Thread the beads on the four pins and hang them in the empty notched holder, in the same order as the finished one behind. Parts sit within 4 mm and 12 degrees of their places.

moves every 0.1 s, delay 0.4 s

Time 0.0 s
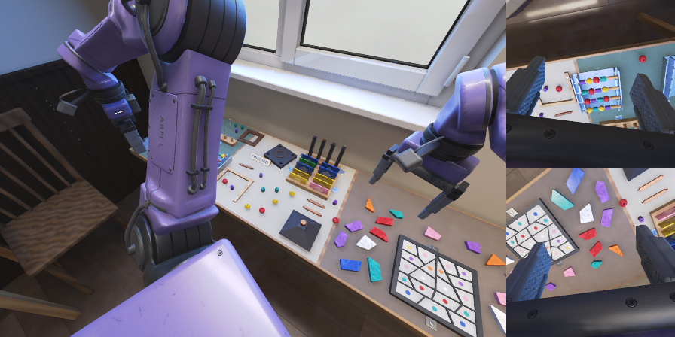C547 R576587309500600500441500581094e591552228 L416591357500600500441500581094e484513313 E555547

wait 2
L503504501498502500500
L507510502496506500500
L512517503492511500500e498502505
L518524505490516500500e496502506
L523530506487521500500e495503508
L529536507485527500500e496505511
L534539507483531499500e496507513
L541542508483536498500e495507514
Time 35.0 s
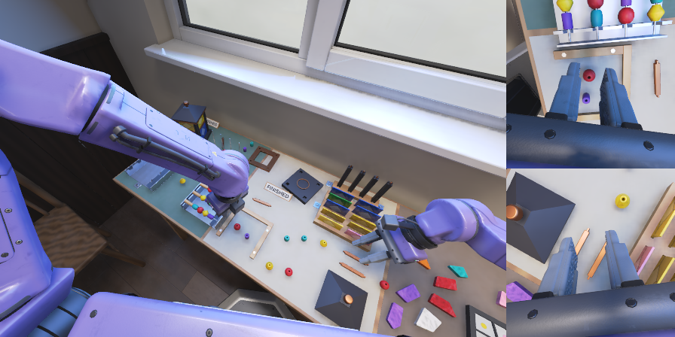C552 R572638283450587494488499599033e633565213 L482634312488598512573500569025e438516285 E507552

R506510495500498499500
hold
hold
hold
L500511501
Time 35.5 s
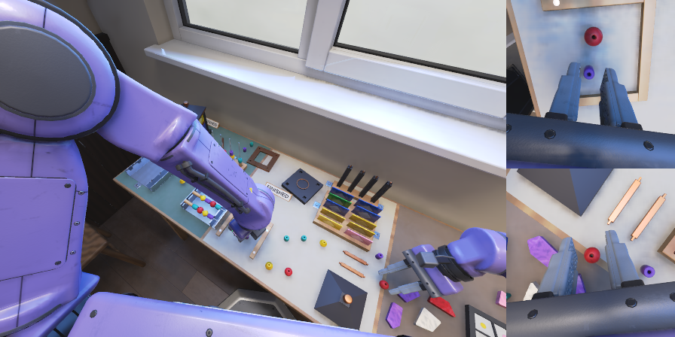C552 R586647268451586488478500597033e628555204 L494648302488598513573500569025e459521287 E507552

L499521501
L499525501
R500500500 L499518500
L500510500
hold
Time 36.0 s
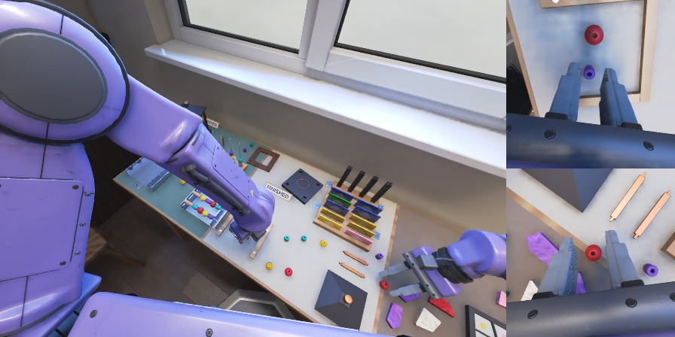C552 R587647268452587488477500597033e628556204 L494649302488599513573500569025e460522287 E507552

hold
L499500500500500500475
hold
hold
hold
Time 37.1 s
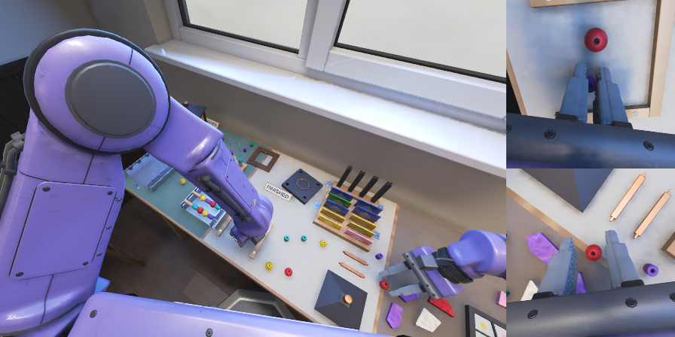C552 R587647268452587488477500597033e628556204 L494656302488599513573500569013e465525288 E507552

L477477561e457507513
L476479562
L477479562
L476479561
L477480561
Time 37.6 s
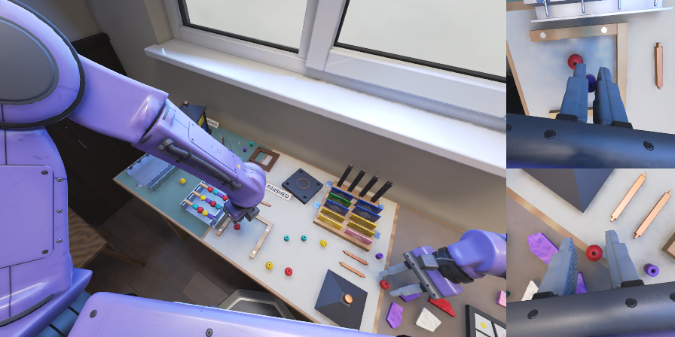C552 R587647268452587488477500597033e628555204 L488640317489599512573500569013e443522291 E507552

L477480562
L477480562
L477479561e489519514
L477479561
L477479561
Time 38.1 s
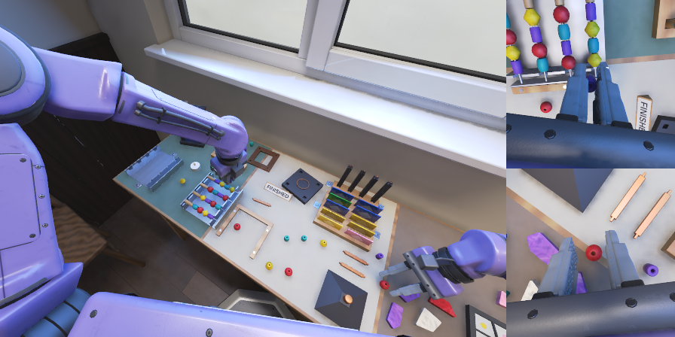C552 R587647268452587488477500597033e628555204 L479631342488599512573500569013e432526295 E507552

L477480560
L480482554
L484485545
L490490529
hold
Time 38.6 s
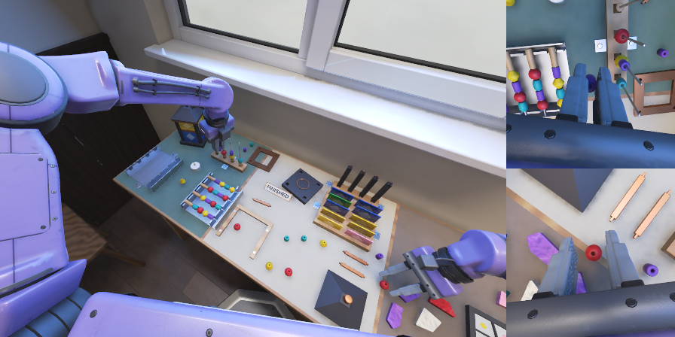C552 R587647268452587488477500597033e628555204 L468623369488599512573500569013e428534301 E507552

hold
hold
hold
hold
R500504500 L498504502
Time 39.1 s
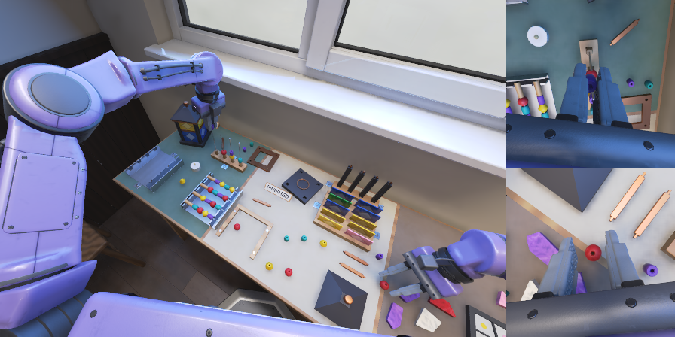C552 R587647268452587488477500597033e628555204 L461617386488599512573500569013e431542306 E507552

R500507499 L497508504
R500510499 L497512504
R500511500 L498515503
R500511500 L499527501
R501511500 L500540500
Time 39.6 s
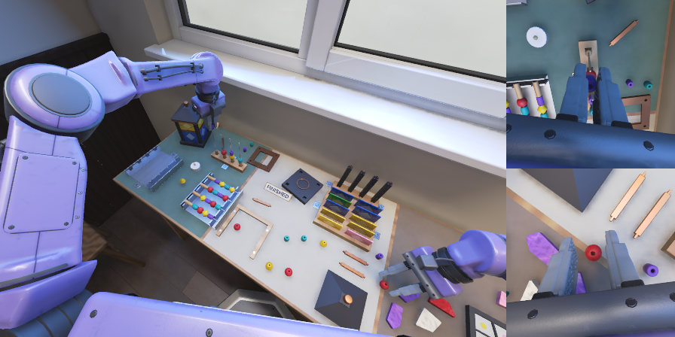C552 R587648268451587488477500597033e629556205 L461618387488599513573500569013e432543307 E507552

R500511499 L500551500
R500512500 L500551500e502525509
L500536500
R500504500
hold
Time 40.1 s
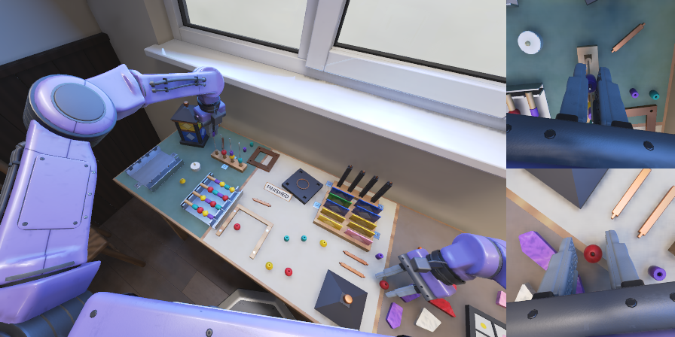C552 R587653268451587488477500597033e630558207 L461631387488599512573500569013e433549310 E507552

R500500499500500500467 L500499499500500500510
L500499500500500500509
hold
hold
R499497501 L500497500
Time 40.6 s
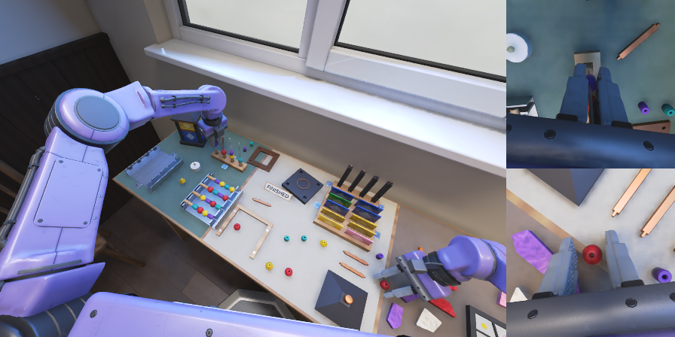C552 R587654268452587488477500597033e630559207 L461640387488599513573500569017e433553311 E507552

R497481504500501500500e497492496 L500480500
R491464510e496489492 L500460500
R478460522500502500500e501500503 L500442498
R465468535500503500500e510519519 L502440492
R456479545500503501500 L510453477499502499500
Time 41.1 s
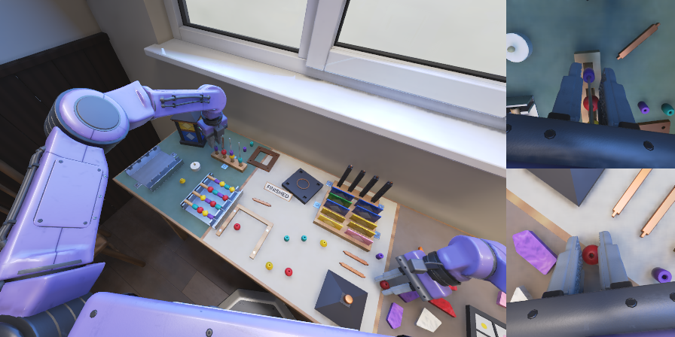C552 R587654268451587488477500597021e630559207 L461639387488599512573500569022e433553311 E507552

R454484550500504501500 L520471460498503499500
R453486550500504501500 L526488445497504499500
R453486550501504500500 L528497439497504499511
R452486550501504500500 L528504438497504499500e492478482
R452486550501504500500 L528509439497504498500
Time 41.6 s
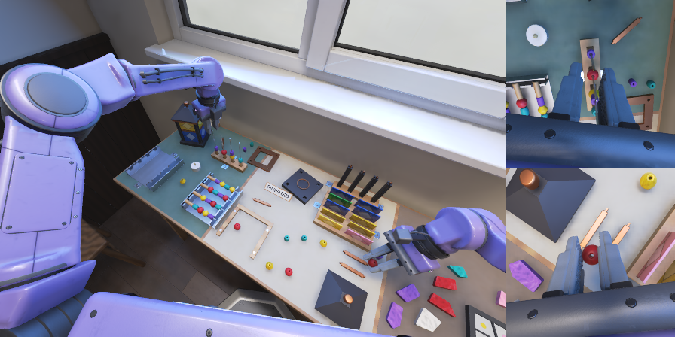C552 R572640283451587490481501598021e634567216 L464617381489599513574499567022e429539304 E507552

R452486550501504500500e482544565 L528514440497504498500
R452486550501504500500e475535566 L528517440497504498500
R452487550501504500500e470528564 L528519440497504498500
R453487550501504500500 L528520440497504498500
R453487551501504500500 L527521440497504498500
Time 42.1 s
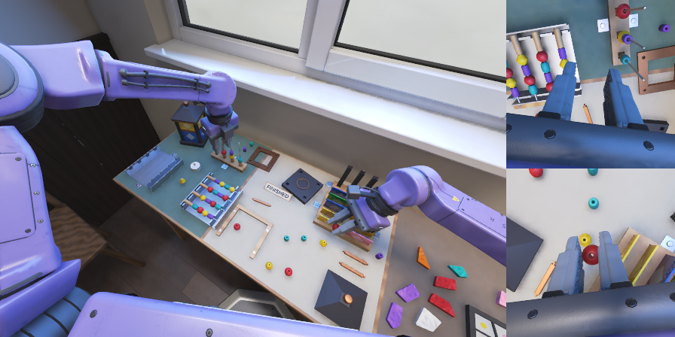C552 R554634302451587492486501599021e633584238 L475617357492599511577500563033e426529297 E507552

R453487550500504500500 L527522440496504499500
R452487550501504500500 L527521441497504499500
R453487550501504500500 L527521441497504498500
R453487550501504500500 L528520441497504498500
R453487550501504500500e447492540 L527520441497504498500e529498498
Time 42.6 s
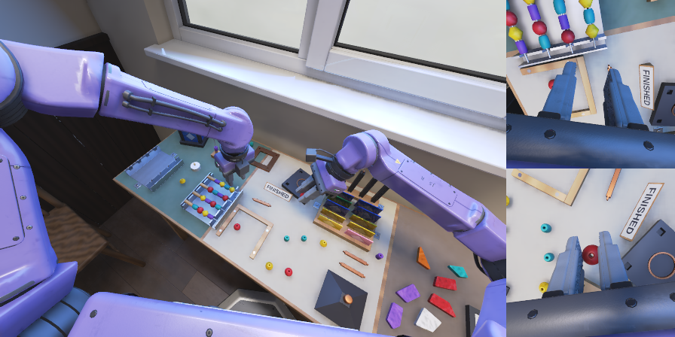C552 R531628326450587495492501600021e617596271 L489627329495600507582500558033e431523292 E507552

R453487550501504500500 L527520441497504498500
R453487551501504500500 L527520441497504498500
R453487551501504500500 L528521442497504498500
R454488550501504500500 L527522444497504498500
R459489545 L521526454498504498500
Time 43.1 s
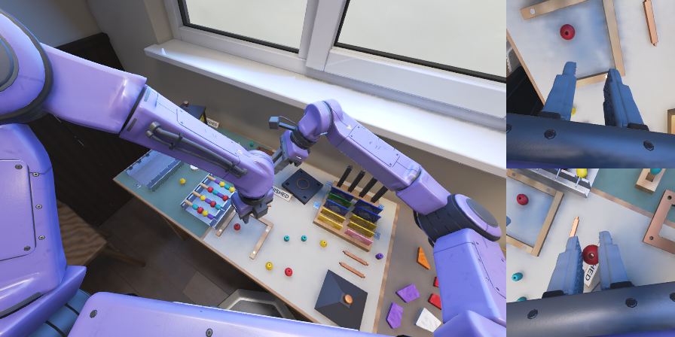C552 R510622348450587497497501600021e594593290 L501636303497600504585501553033e444521291 E507552

R466491537502503500500 L515527467498503498500
R479494524 L508521483
hold
hold
L501500499
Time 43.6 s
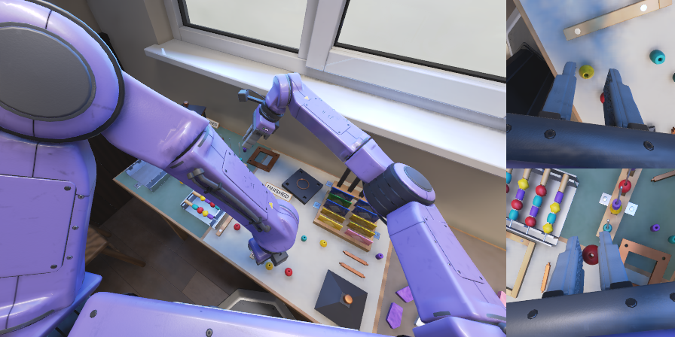C552 R492617366450587499501502600021e570584299 L510645283499600501588501548033e460522288 E507552

hold
R499501500
R493501500 L500503500
R488501500 L500505500
R489504500 L499508500
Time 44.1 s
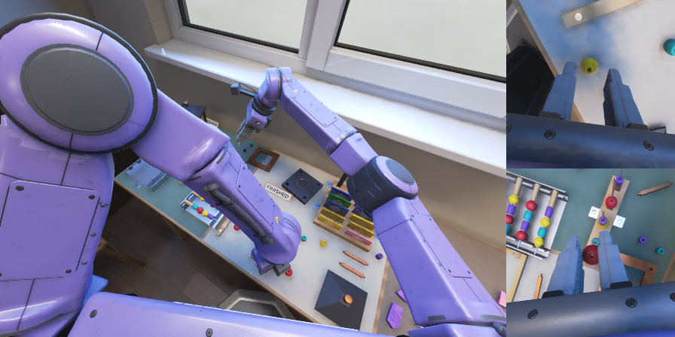C552 R488615371450587501503500600021e560580300 L512649280500600500588500548033e466524287 E507552

R494508500 L499508500
R499512500 L499508500
R500515500 L500508500
R500528500 L500508500e503506504
R500542500 L500508500e502508506
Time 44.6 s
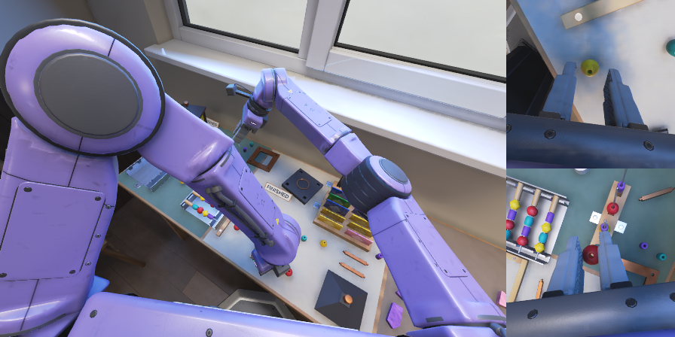C552 R485616371450587501503500600021e557580300 L512651280500600500588500548033e467525287 E507552

R500553500 L500509500e502509508
R500552500 L500510501e504509506
R500536500 L500508500
R500518500
hold
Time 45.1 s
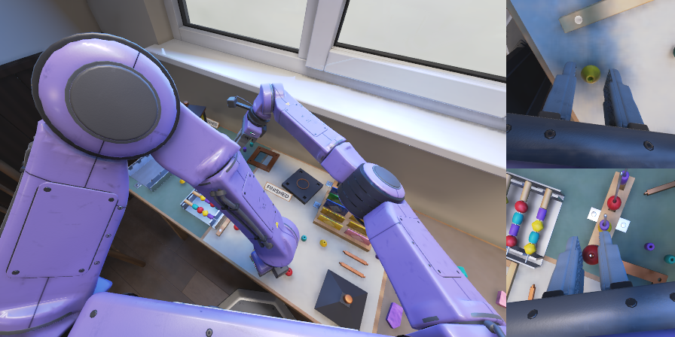C552 R485631371450587501503500600021e557587299 L512654280500600500588500548033e470527288 E507552

R500500500500500500510 L500500499500500500467
L500500500
hold
hold
R500496499 L500499500
